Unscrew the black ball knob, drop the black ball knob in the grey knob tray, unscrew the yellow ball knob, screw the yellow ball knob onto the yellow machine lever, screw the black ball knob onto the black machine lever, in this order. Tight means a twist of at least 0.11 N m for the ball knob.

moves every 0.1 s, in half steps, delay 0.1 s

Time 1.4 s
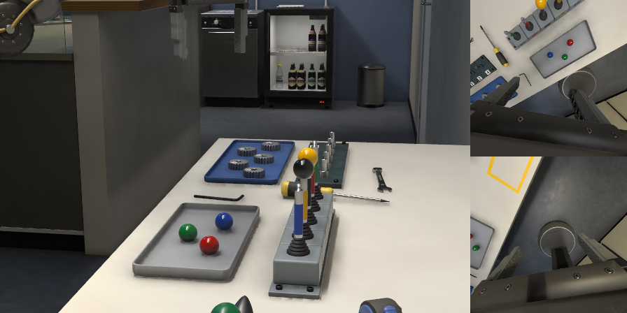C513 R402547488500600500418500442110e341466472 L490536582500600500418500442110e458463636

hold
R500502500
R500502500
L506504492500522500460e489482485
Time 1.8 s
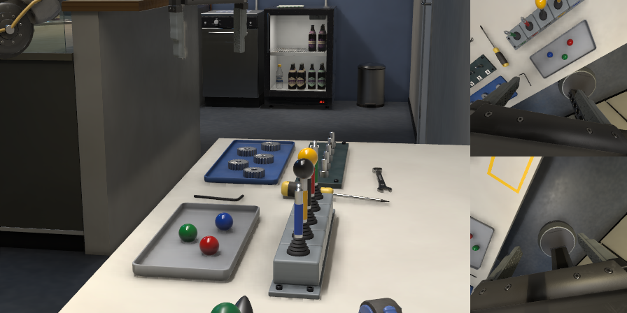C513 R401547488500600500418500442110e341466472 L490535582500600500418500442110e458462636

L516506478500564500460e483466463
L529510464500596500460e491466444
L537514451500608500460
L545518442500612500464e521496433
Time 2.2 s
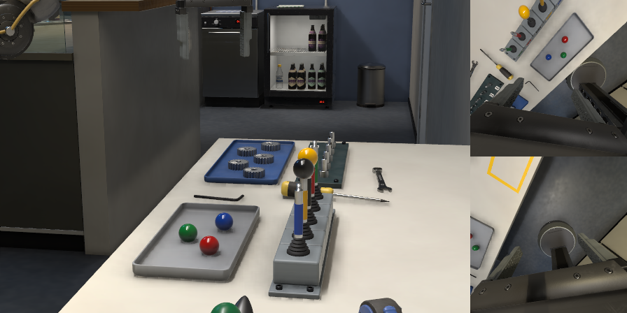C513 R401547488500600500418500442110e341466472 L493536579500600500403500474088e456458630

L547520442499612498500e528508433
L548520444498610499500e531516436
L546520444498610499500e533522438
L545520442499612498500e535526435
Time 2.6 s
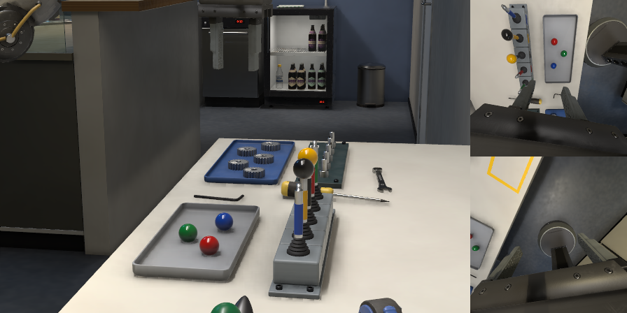C513 R402547488500600500418500442110e341466472 L502540567500600500412499548052e461458616

L545522442499612498500e532528434
L547524442500610500500e527528431
L548524444500612500500e524528428
L546524444500612500500e522532428
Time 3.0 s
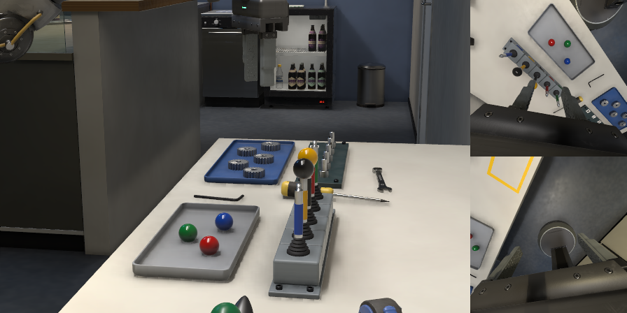C513 R401547488500600500418500442110e341466472 L511545556500600500470500595052e467463602

L544526445498612499500e518534430
L544530445498612499500e513534427
L543532447499610498500e508534424
L538534453499612498500e511540434
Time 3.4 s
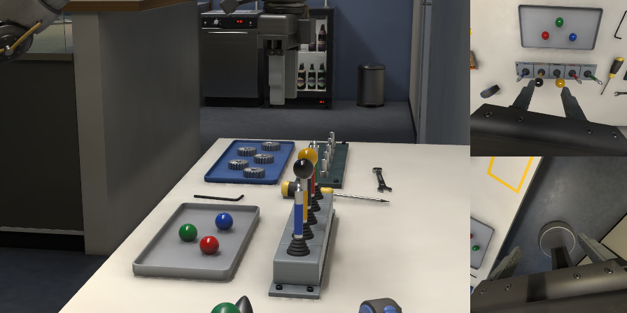C513 R401547488500600500418500442110e341466472 L520550545500600500544500590052e471470587

L530538462500612500500e516548449
L520534475498588501500e518542469
L511518488498548501500
hold
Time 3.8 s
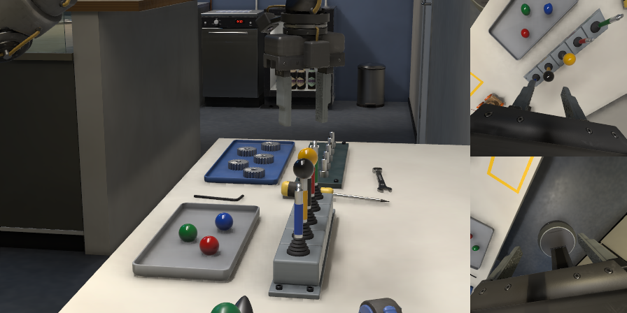C513 R401547488500600500418500442110e341466472 L526557537499600500592500539052e474478576

L498498501499502498500
L498498501
hold
L500502500500508500496
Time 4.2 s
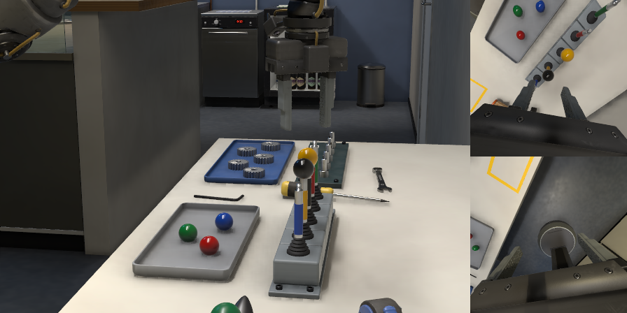C513 R401547488500600500418500442110e341466472 L527558537500600500595500532052e474479576

L498518501500546500500
L496536501500590500500
L496554501500616500500
L498564501500624500500e506512500
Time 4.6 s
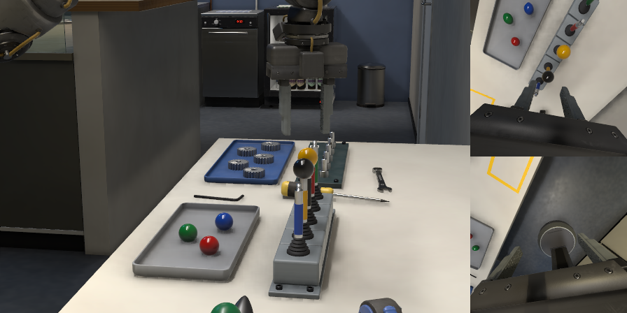C513 R401547488500600500418500442110e341466472 L527561537500600500600500504048e474478576

L498560501500624500500e508514500
L500548500500624500500e506514500
L498532501500622500500e504510499
L498524501500616500500e504510499
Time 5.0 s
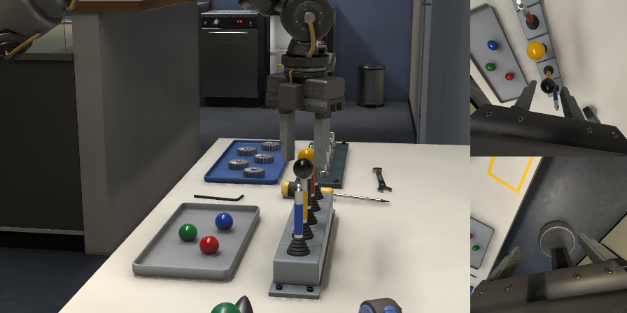C513 R402547488500600500418500442110e341466472 L526572537500600500569500428048e475481576

L498512501500576500500
L500504500498534501500
hold
L500498500500500500500
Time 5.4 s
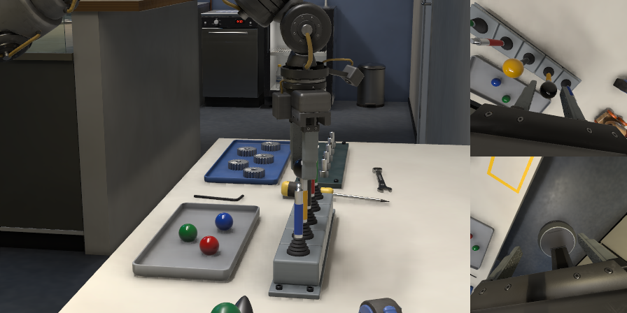C513 R401547488500600500418500442110e341466472 L526576537500600500521500402048e476482575

hold
L500500500
L500500500500500500460
L500500500500500500460
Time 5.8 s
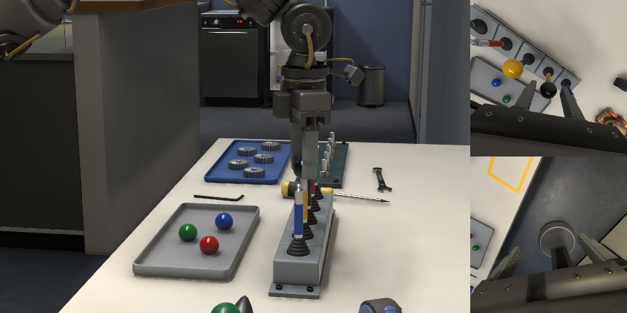C513 R401547488500600500418500442110e341466472 L526576537500600500521500402048e476482575

L499498502500500500460
L498498501500500500460
hold
hold
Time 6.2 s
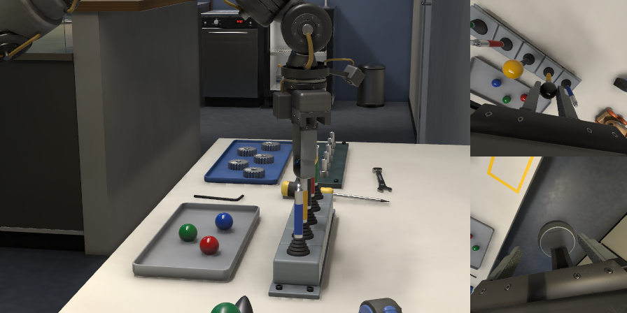C513 R402547488500600500418500442110e341466472 L526576537500600500521500402031e476482576

L498498501500474500500
L498498501500430500500
L500498500500394500500
L500498500500380500500
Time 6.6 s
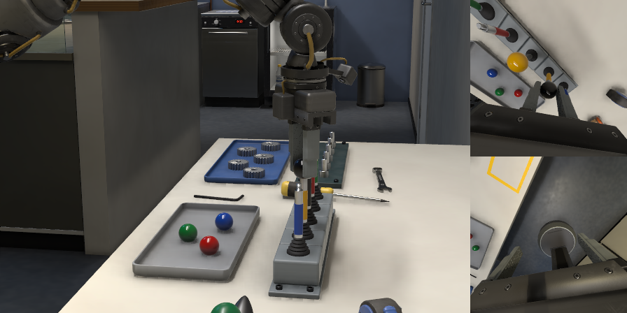C513 R401547488500600500418500442110e341466472 L526576537500600500548500412031e476482576

L500498500500376500500
L500498500500376500500e515526514
L500498500499378498500
L500498500499376498500
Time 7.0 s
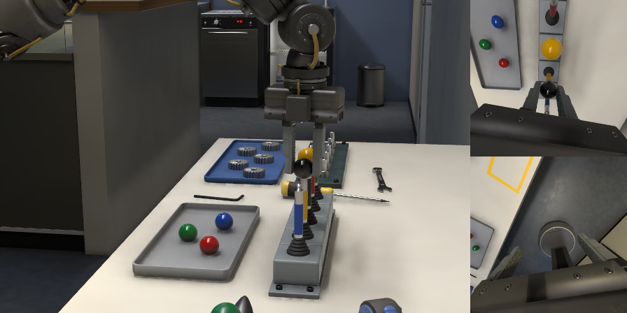C513 R401547488500600500418500442110e341466472 L526576537500600500597500477031e479486578

L500498500500378500500
L500498500500378500500
L500498500500378500500
L500498500500376500500e504508505
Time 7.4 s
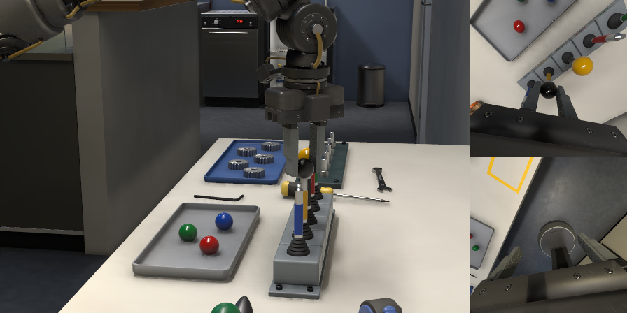C513 R401547488500600500418500442110e341466472 L526576537500600500582500557031e481491579

L500498500500378500500
L500498500500378500500e499498504
L500498500500378500500
L500498500502378499500e496494499
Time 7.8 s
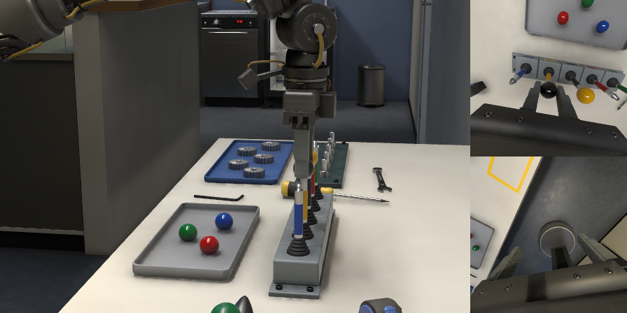C513 R401547488500600500418500442110e341466472 L526575537500600500512500599031e482492580

L500498500500378500500
L500498500500378500500e498496501
L500498500500378500500
L500498500502376499500e498496499
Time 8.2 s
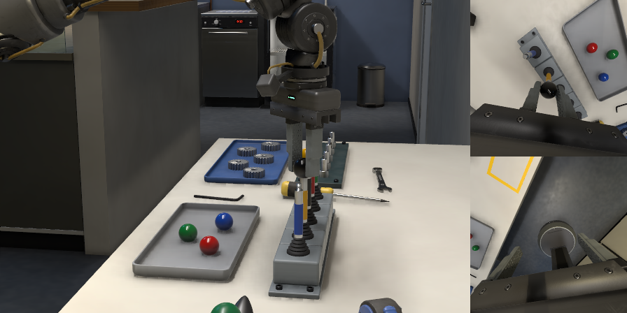C513 R401547488500600500418500442110e341466472 L526575537500600500435500576031e482492580

L500498500500378500500e499496496
L500498500500378500500
L500498500500378500500e499498498
L500498500500378500500e498494499
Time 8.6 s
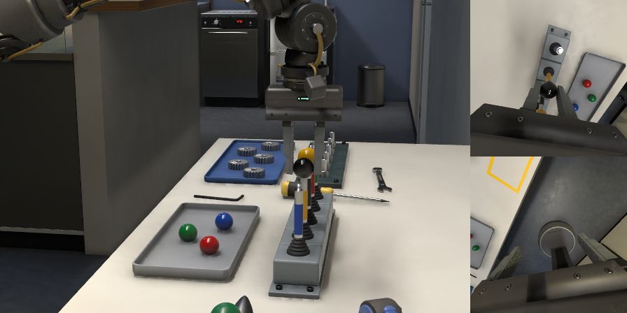C513 R401547488500600500418500442110e341466472 L526575538500600500400500502031e482492580

L500498500500378500500
L500498500500376500500e499500498
L500498500500376500500e498496501
L500498500500376500500
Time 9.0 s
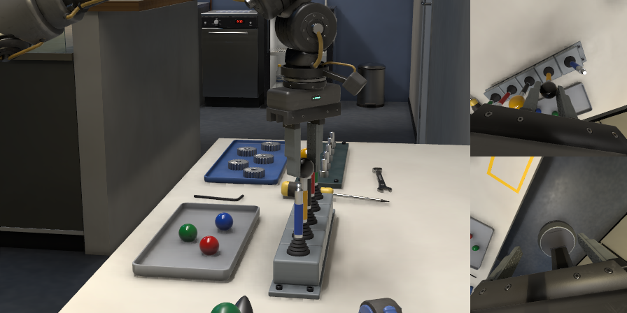C513 R401547488500600500418500442110e341466472 L526575538500600500431500427031e482492580

L500498500500378500500e502506501
L500498500500378500500
L500498500500402500500
L500498500500446500500
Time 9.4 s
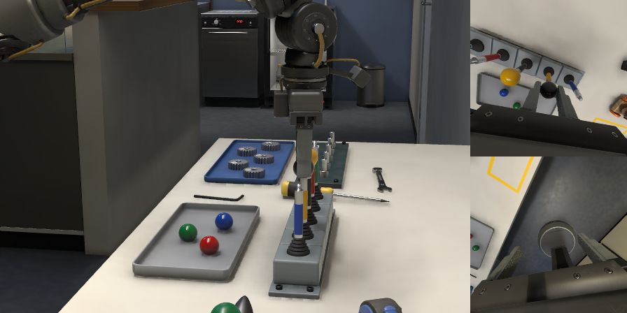C513 R401547488500600500418500442110e341466472 L526575537500600500507500400031e482493580

hold
hold
hold
L500498500499546498515
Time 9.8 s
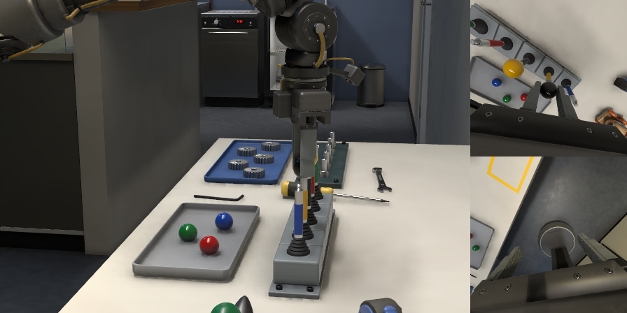C513 R401547488500600500418500442110e341466472 L526575537500600500521500402031e482494580

L500498500499592498509
L500498500500620500500
L500498500500624500500
L500500500500622500500
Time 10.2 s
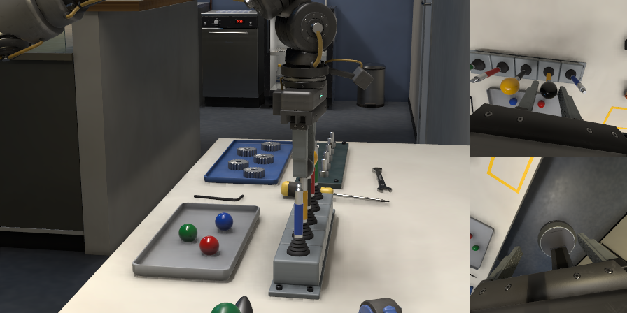C513 R401547488500600500418500442110e341466472 L526575538500600500462500408040e481492580

L498500501500622500500
L498498501500622500500
L498498501500622500500
L500498500500622500500
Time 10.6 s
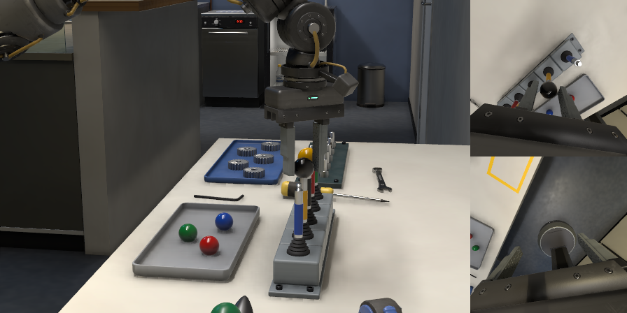C513 R401547488500600500418500442110e341466472 L526575537500600500406500467040e479487579

L500500500500622500500
L500500500500622500500
L500500500500620500500
L500500500499622498500e492488494
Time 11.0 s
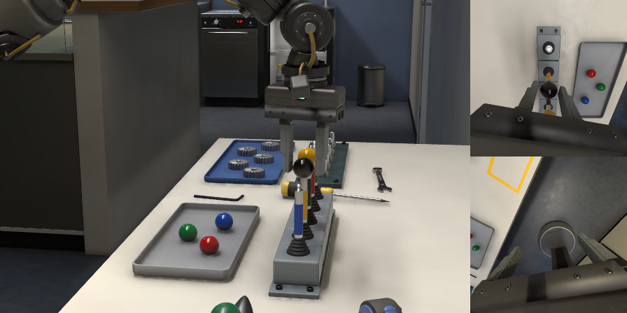C513 R401547488500600500418500442110e341466472 L526575538499600500412499548040e477483576

L500498500499622498500e498496501
L498498501500624500500e501500502
L500498500500622500500e500500500
L500500500500622500500e500500500
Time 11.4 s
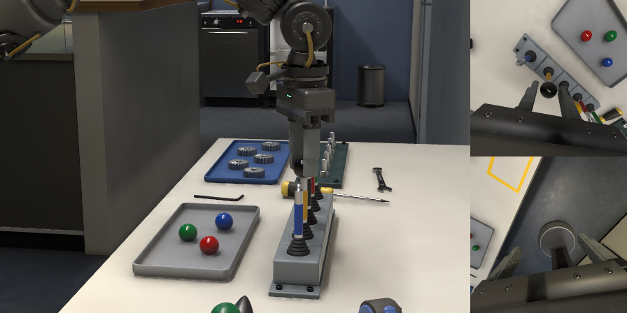C513 R401547488500600500418500442110e341466472 L526575538500600500477500597040e476482576

L500500500500622500500e500500500
L498500501500622500500e500500500
L498500501500624500500e500500500
L500500500500624500500e501500502
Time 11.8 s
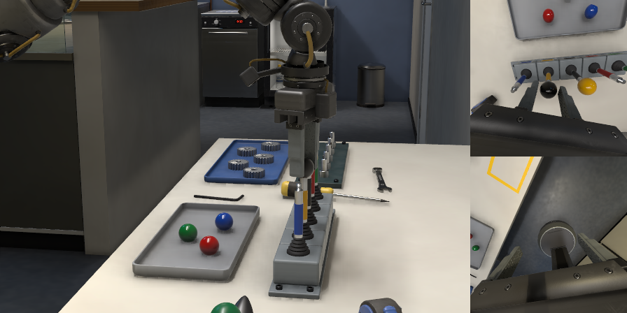C513 R401547488500600500418500442110e341466472 L526575538500600500556500583040e475482576

L500498500500622500500e500500500
L500500500500622500500e500500500
L500500500500622500500e500500500
L500498500500622500500e500500500
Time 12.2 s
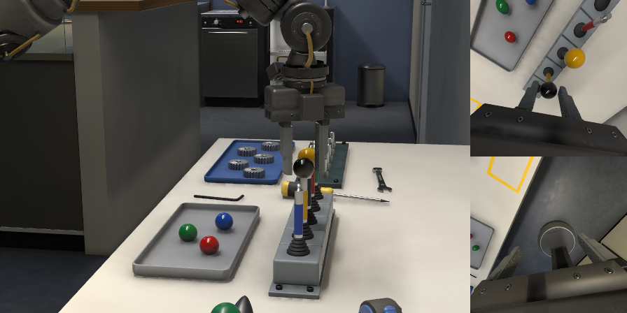C513 R401547488500600500418500442110e341466472 L526575538500600500599500513040e475482576

L500498500500622500500e501500502
L500500500500622500500e501500502
L500500500500608500460e502502501
L498500501500530500500
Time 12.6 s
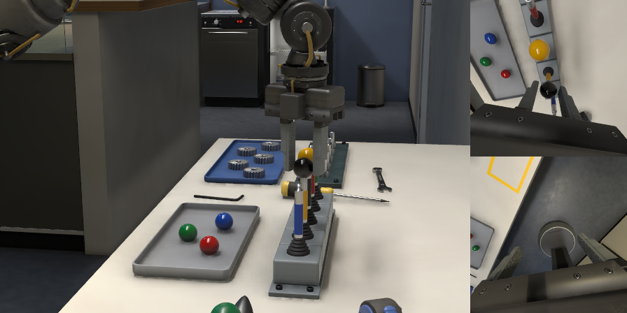C513 R401547488500600500418500442110e341466472 L526575537500600500577500436040e476481576

L500498500500444500500
L500500500500390500500
L500500500500378500500
L500500500500376500500e516528512
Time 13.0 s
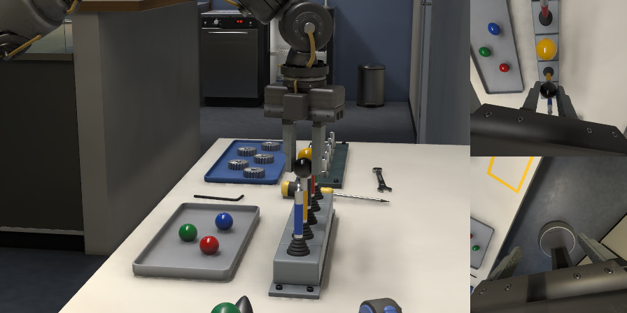C513 R401547488500600500418500442110e341466472 L526575537500600500594500467031e477483577

L500500500500376500500
L500500500498378501500
L500500500498378501500
L500500500500378500500
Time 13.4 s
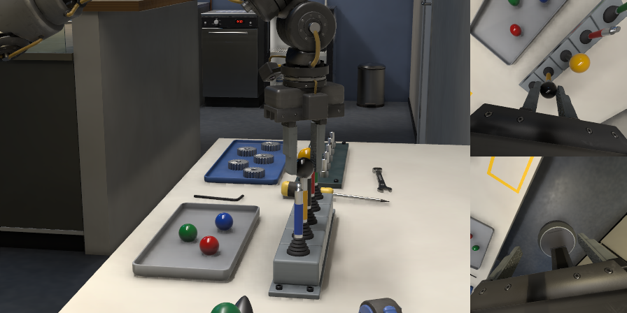C513 R401547488500600500418500442110e341466472 L526575538500600500588500548031e480488579

L500500500500378500500
L500500500500378500500
L500500500500378500500e502506499
L500500500500378500500e499498496
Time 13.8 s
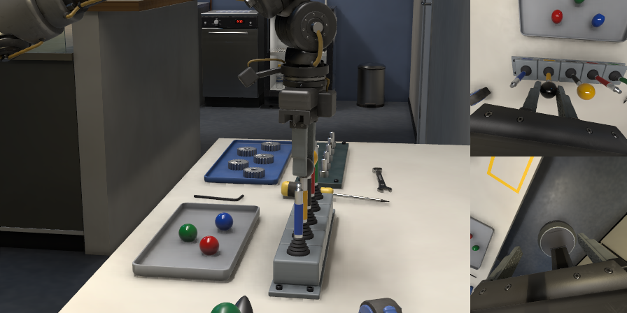C513 R401547488500600500418500442110e341466472 L526575537500600500523500597031e481492580

L500500500500378500500e498494499
L500500500500378500500
L500500500500378500500e500500500
L500500500500378500500e499498498
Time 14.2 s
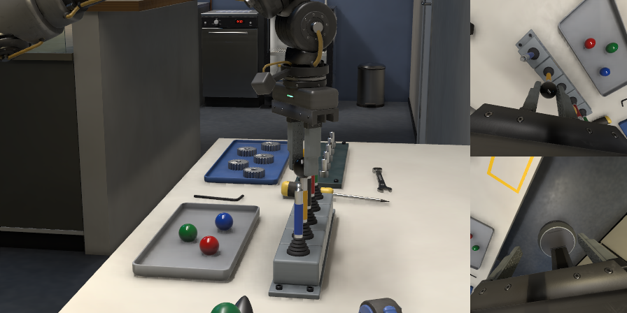C513 R401547488500600500418500442110e341466472 L526575537500600500443500582031e481492580

L500500500500376500500e499496498
L500500500500378500500
L500500500500378500500e500502500
L500500500500378500500e498498499
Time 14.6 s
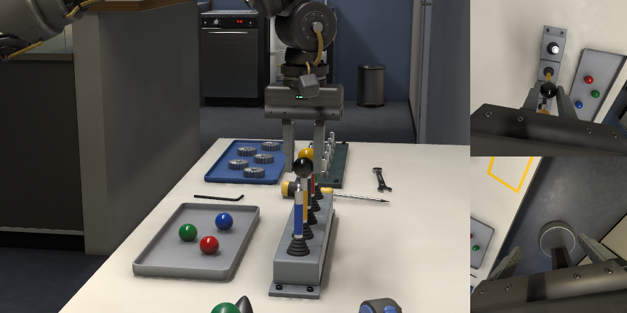C513 R401547488500600500418500442110e341466472 L526575537500600500401500512031e481492580

L500500500500378500500e498496499
L500500500500376500500
L500500500500378500500e500500500
L500500500500378500500e499498498
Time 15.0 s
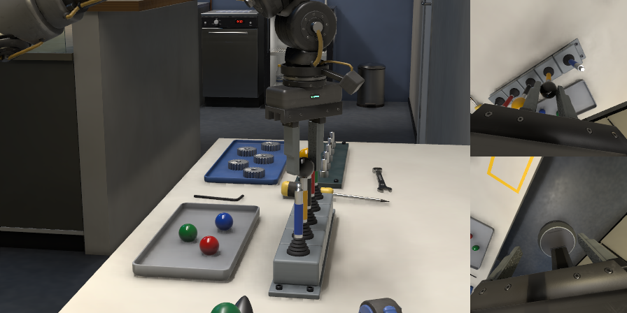C513 R401547488500600500418500442110e341466472 L526575537500600500424500435031e481492580

L500500500500378500500
L500500500500378500500
L500500500500384500500
L500500500500424500500e501504502
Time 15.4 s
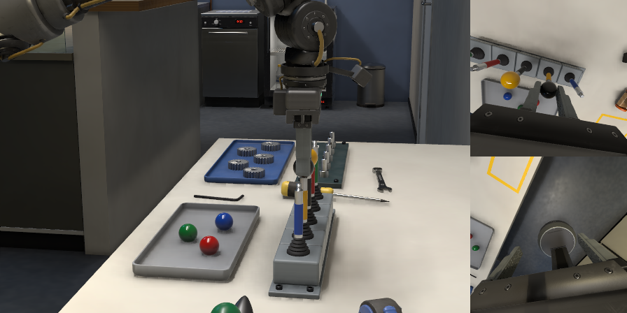C513 R401547488500600500418500442110e341466472 L526575537500600500497500400031e482493580

L500500500500468500500
L500500500500494500500
hold
hold
L500500500500546500514
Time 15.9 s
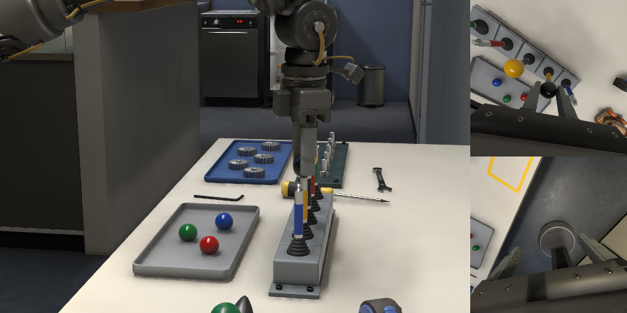C513 R401547488500600500418500442110e341466472 L526575537500600500521500402031e482494580

L500500500500592500509
L500500500500620500500
L498500501500624500500
L498498501500624500500
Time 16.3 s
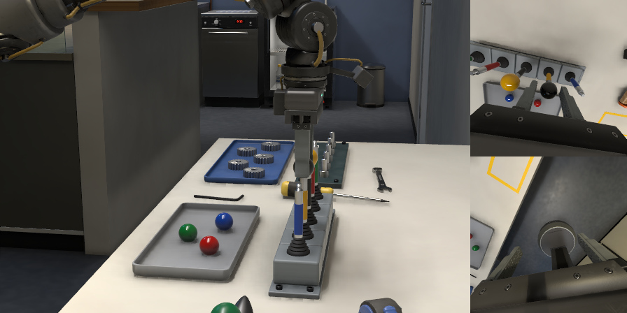C513 R401547488500600500418500442110e341466472 L526575537500600500472500404045e481491580

L498498501500622500500
L500498500500622500500
L500500500500622500500
L500500500500622500500
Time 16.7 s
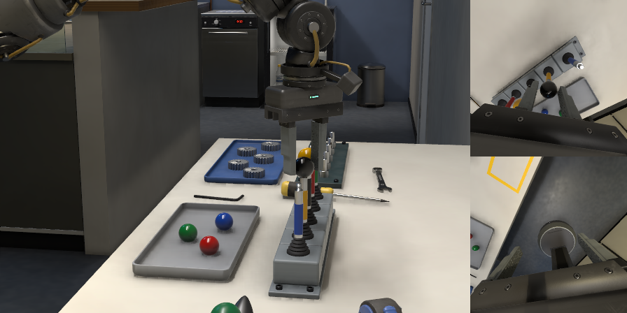C513 R401547488500600500418500442110e341466472 L526575538500600500410500457040e479487578

L500500500500622500500
L500498500500622500500
L498498501500622500500
L500498500500620500500e495492497
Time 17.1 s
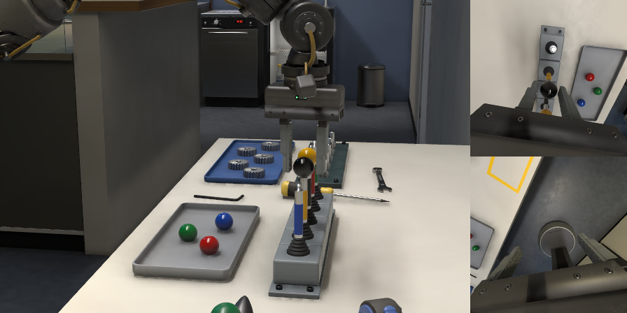C513 R401547488500600500418500442110e341466472 L526575538500600500408500539040e476482576

L500500500500620500500e501500502
L500502500498620501500e503502503
L500500500500622500500e501500502
L500498500500622500500e501502502
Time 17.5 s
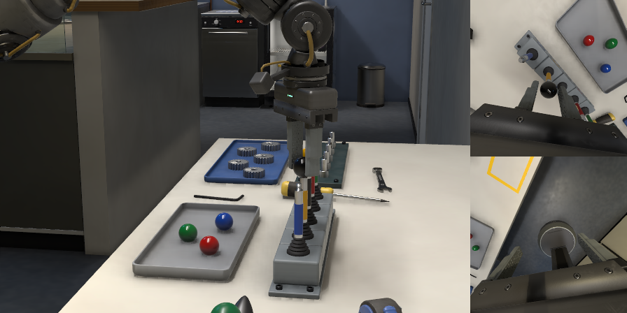C513 R401547488500600500418500442110e341466472 L526575538500600500466500594040e475481576

L498498499500624500500e500500500
L498500501500624500500e500500500
L500500500500622500500e498498501
L500500500500624500500e501502502
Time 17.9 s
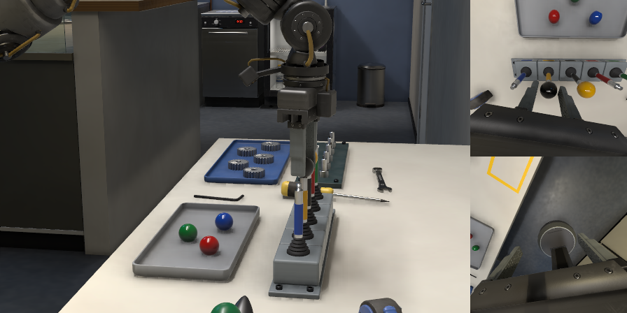C513 R401547488500600500418500442110e341466472 L526575537500600500547500588040e476481576

L500498500500622500500e501500502
L500500500500622500500e501500502
L500500500500622500500e500500500
L500500500500622500500e500500500
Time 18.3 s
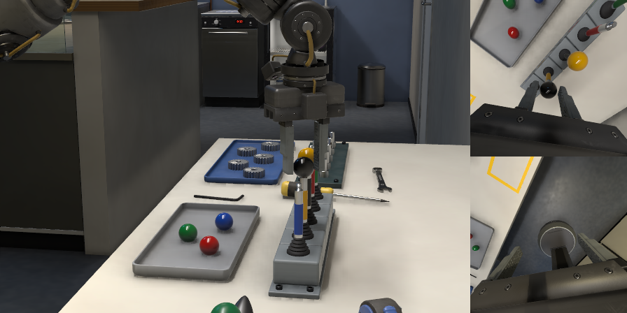C513 R401547488500600500418500442110e341466472 L526575538500600500597500523040e476481576

L500500500500622500500e500500500
L500498500500622500500e500500500
L498498501500606500460e501500502
L500498500500530500500
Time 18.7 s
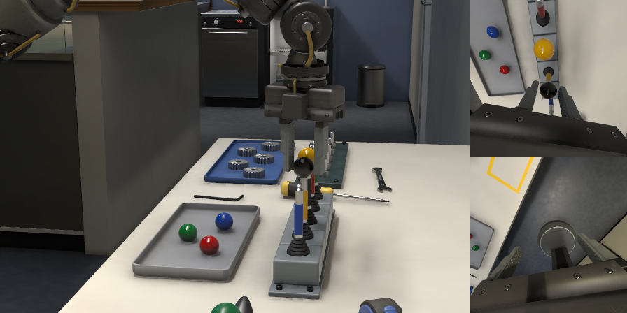C513 R401547488500600500418500442110e341466472 L526575538500600500583500444040e476481576

L500500500500442500500
L500500500500390500500
L500500500500378500500
L500500500500378500500e516526512
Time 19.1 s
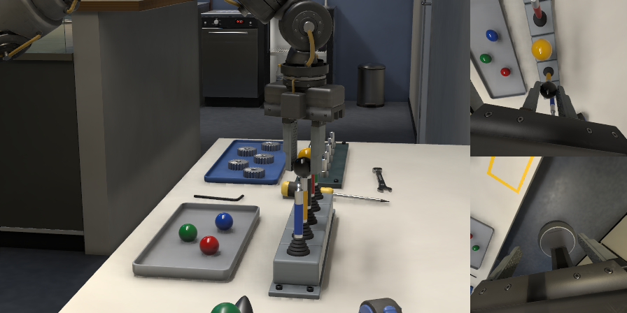C513 R401547488500600500418500442110e341466472 L526575537500600500590500457031e477483577

L500500500498376501500
L500500500498378501500
L500500500500378500500
L500500500500378500500
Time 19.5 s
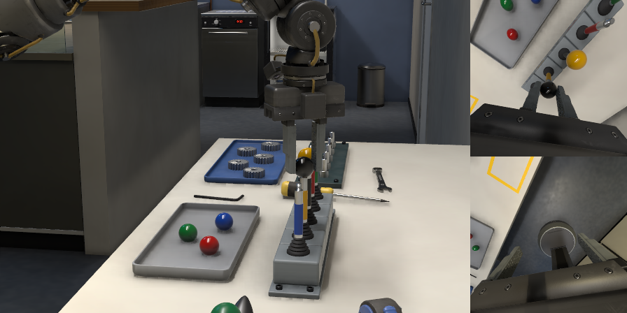C513 R401547488500600500418500442110e341466472 L526575538500600500592500539031e480488579

L500500500500378500500
L500500500500376500500
L500500500500376500500e502508499
L500500500500378500500e498498501
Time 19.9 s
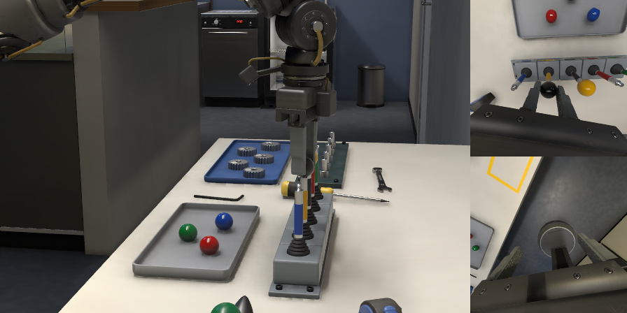C513 R401547488500600500418500442110e341466472 L526575537500600500533500595031e481492580

L500500500500378500500
L500500500500378500500e500498500
L500500500500378500500
L500500500500380500500e498494499
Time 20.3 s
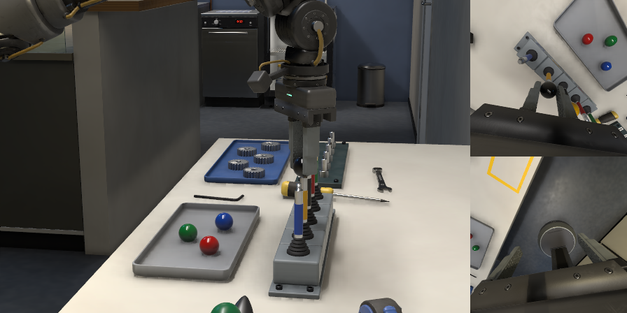C513 R401547488500600500418500442110e341466472 L526575537500600500451500587031e481492580

L500500500500378500500
L500500500500378500500e499498498
L500500500500378500500
L500500500500376500500e499498498
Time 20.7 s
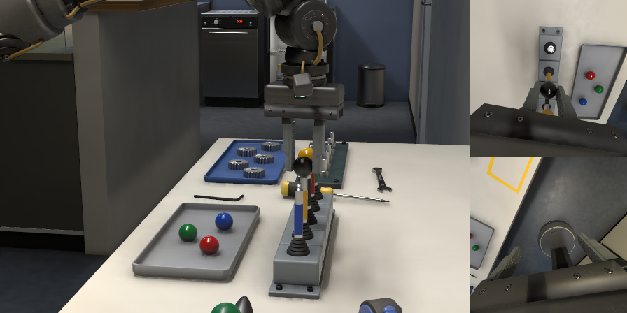C513 R401547488500600500418500442110e341466472 L526575537500600500403500523031e481492580

L500500500500376500500e498496499
L500500500500378500500
L500500500500378500500e500500500
L500500500500376500500e499496502
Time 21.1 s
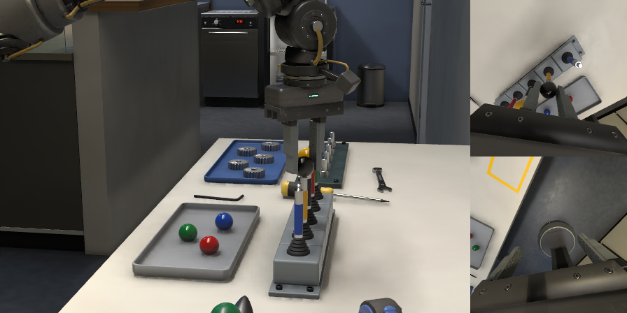C513 R401547488500600500418500442110e341466472 L526574537500600500418500443031e481492580

L500500500500376500500
L500500500500378500500
L500500500500384500500
L500500500500424500500
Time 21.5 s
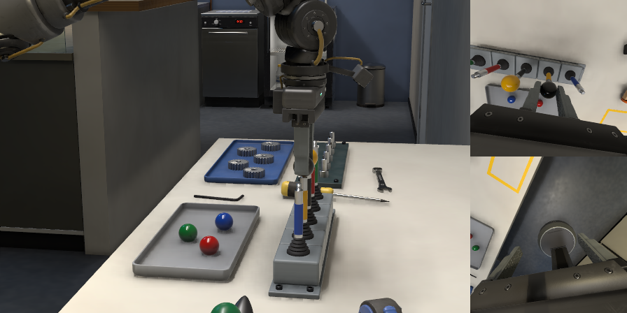C513 R401547488500600500418500442110e341466472 L526574537500600500488500401031e482493580

Le498498501
hold
L500500500500500500500
hold
